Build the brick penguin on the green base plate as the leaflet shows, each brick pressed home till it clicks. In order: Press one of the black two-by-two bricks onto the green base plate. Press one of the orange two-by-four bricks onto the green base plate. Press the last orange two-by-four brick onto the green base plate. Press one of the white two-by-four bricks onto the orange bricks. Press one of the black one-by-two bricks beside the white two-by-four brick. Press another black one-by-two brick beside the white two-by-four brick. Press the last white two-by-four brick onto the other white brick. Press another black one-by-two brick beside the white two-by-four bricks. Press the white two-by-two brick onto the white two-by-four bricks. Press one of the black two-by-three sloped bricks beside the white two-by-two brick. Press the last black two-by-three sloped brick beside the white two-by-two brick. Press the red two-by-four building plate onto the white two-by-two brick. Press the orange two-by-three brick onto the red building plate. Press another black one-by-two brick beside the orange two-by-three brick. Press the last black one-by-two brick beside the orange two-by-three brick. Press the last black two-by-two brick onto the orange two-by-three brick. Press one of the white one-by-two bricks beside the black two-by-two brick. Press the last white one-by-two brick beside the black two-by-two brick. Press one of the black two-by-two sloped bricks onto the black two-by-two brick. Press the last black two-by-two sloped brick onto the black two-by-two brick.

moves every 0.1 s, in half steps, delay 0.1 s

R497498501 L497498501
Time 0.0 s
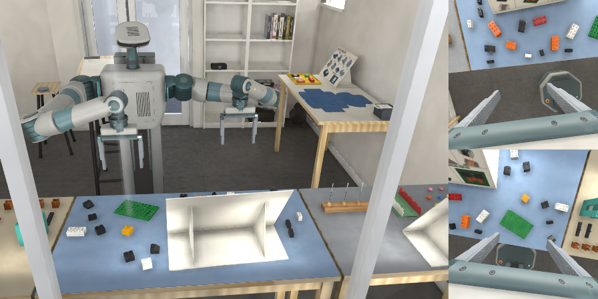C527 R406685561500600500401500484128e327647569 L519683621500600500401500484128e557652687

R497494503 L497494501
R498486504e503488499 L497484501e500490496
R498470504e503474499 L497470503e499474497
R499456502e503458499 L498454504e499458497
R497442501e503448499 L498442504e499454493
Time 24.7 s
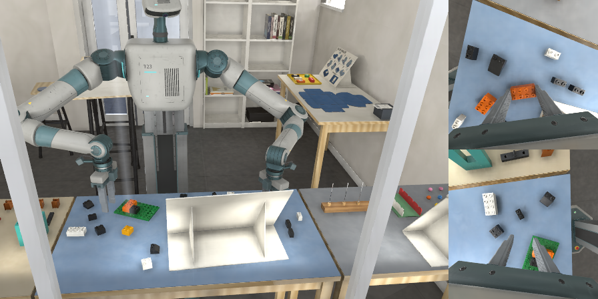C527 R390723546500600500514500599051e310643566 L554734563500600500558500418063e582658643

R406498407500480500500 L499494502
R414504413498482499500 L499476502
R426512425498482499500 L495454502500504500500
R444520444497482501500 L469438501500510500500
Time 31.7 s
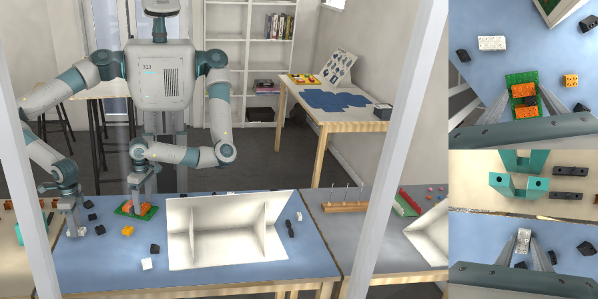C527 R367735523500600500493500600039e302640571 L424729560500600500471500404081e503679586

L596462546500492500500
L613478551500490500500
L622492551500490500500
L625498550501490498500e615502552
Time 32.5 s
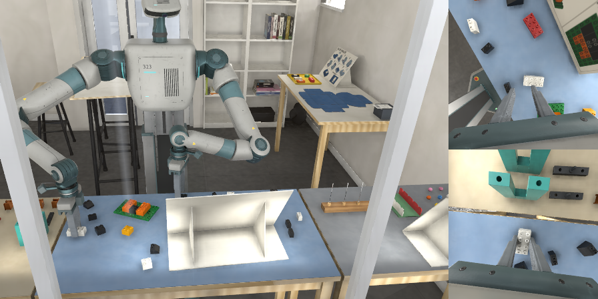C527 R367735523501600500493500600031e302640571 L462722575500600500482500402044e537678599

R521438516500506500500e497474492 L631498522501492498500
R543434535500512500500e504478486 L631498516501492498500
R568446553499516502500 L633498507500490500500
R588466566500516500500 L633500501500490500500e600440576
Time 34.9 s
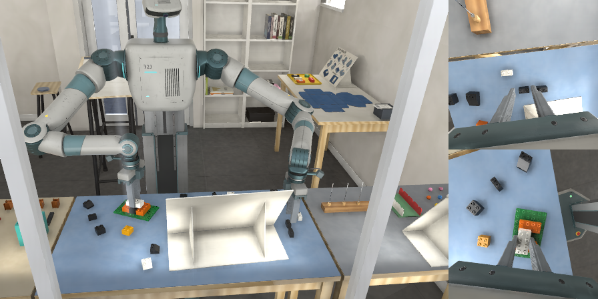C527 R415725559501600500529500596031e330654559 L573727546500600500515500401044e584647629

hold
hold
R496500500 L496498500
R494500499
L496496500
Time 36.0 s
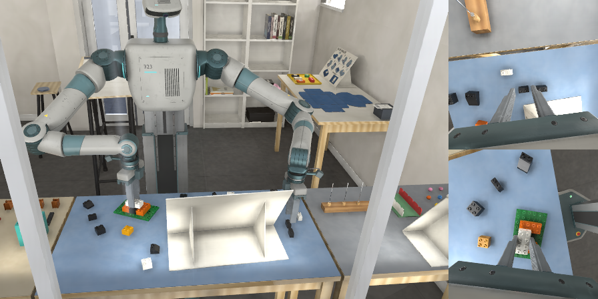C527 R415726558501600500529500596031e329654559 L572727545500600500515500401044e584647629

R493512501
R495510502
R497508501
R497506501
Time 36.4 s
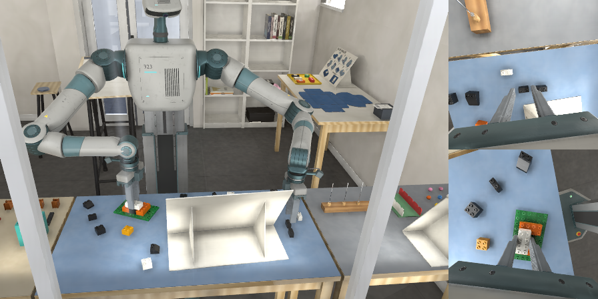C527 R414728559500600500530499596031e329655560 L572727545500600500515500401044e584647629

hold
R496502500
hold
R498502499
R500502500
R504502502
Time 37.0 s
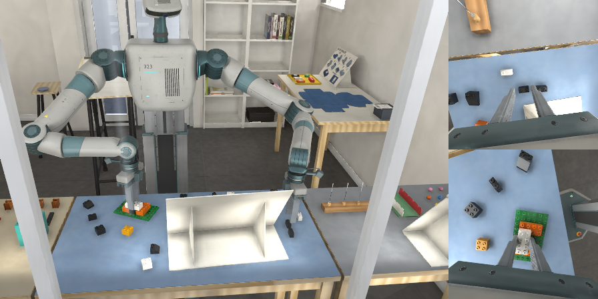C527 R414728558501600500530499596031e329655560 L572727545500600500515500401044e584647629

R501502503
R499504506498500499500
R496510505
R497516503
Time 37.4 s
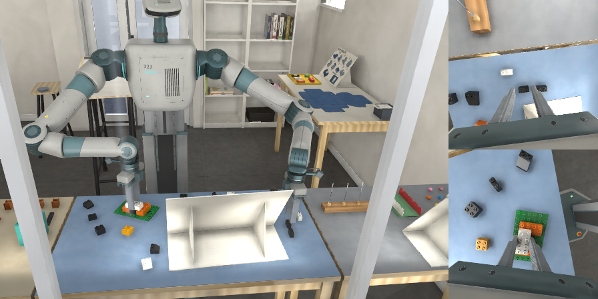C527 R414728558500600500530500595031e329655560 L572727545500600500515500401044e584647629

R497522503
R497526503
R497524503
R497520503
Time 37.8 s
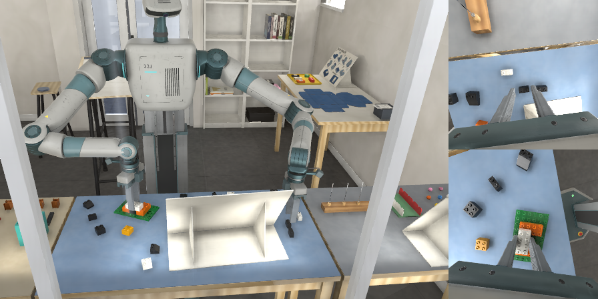C527 R414729558501600499530500596031e329656560 L572727546500600500515500401044e584647629

R497512503
R497504503e502496496
R497502503
hold
hold
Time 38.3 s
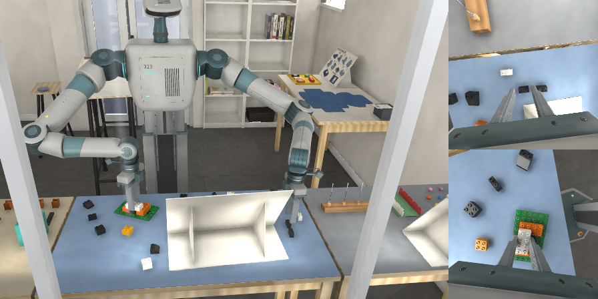C527 R414729558501600499530500596031e329655560 L572727545500600500515500401044e584647629

R497502503502500501518 L499510502500502500500
L499526502
L497536501500504500500
R499496502 L497534501
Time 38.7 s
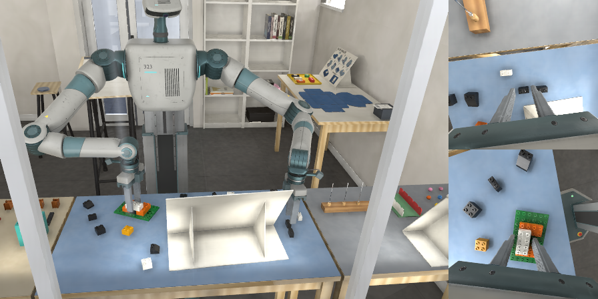C527 R414729558500600500530500596049e329655560 L572729545500600500515500401044e584648629

R499478502500498500500 L497524501
R497462501500492500500 L497516501498500499496
R496456500500478500500
R491462500500466500500 L497500501500500500460
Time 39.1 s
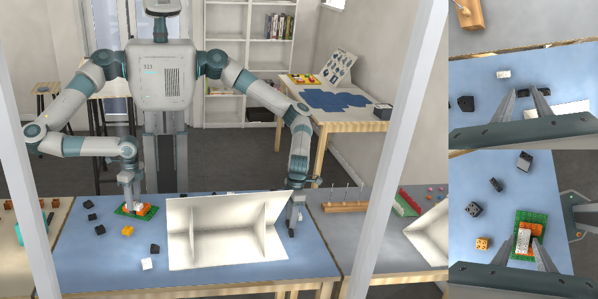C527 R414726558500600500528500596049e329654559 L572734545500600500513500401040e582650628

R484470497500456500500 L499496502500500500500
R474476495500454500503
R466482493502452501500
R461486493502452501500
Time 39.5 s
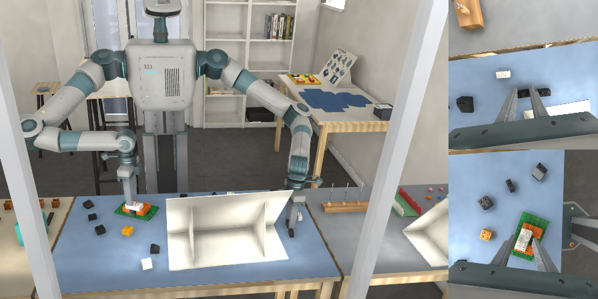C527 R412721558500600500505500600052e327648557 L572734545500600500514500401031e582650628

R458490490500452500500
R458490490501452498500 L497494501
R458494490500454500500 L497476501
R458496490500454500500 L493452506
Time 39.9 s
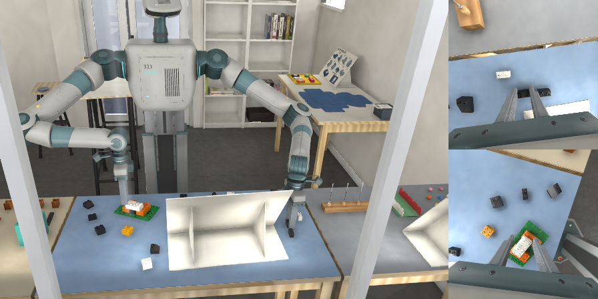C527 R405719556500600500475500597052e320643558 L572734545500600500514500401031e582650628

R458498490500454500500 L473436521500504500500
R458498490500452500500 L447434540500508500500
R458498492500452500500 L418448560500510500500
R456498491500452500500e468470512 L398468570502510501500
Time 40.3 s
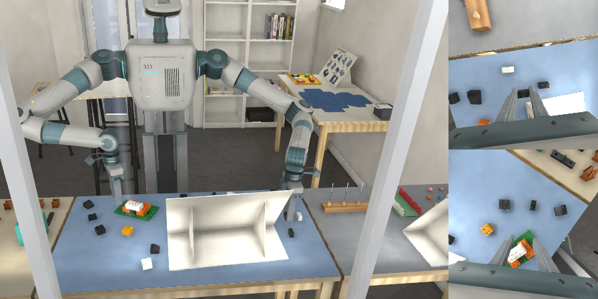C527 R398718554500600501448500586052e314638561 L568725548500600499512499401031e585647631

R458498490500454500500 L386484573502510501500
R459500488500454500500 L381490569502510501500e499508508
R461502489500454500500 L379492564502510501500e493514497
R458504490500452500500 L376492560501510503500e486522487
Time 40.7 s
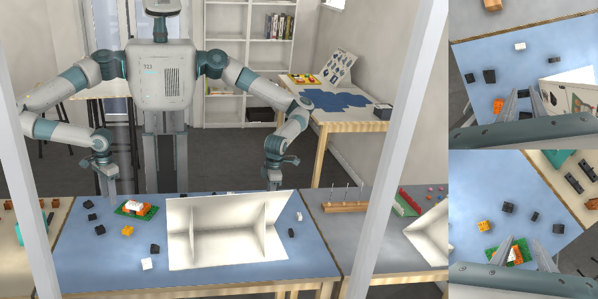C527 R391718552500600500426500567052e308634563 L550721560501600499505499400031e587646636

R460508491500452500500 L372494554501510503500e475534473
R462508492500452500500 L371492547502510501500e468542464
R466510493500454500500 L367492541502510501500e457550450
R468512492500454500500 L368492535502510501500e448554439
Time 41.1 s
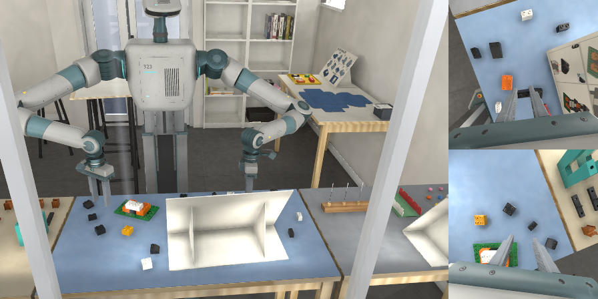C527 R384720550500600501409500542052e304631566 L528720569501600499499499400031e584651633

R472514494500454500500 L365492527502510501500e439558431
R474512495500452500500 L366492519502510501500e427558423
R476512496500452500500 L365492511500510500500e414558417
R478512495500452500500 L364492504500510500500e405554413
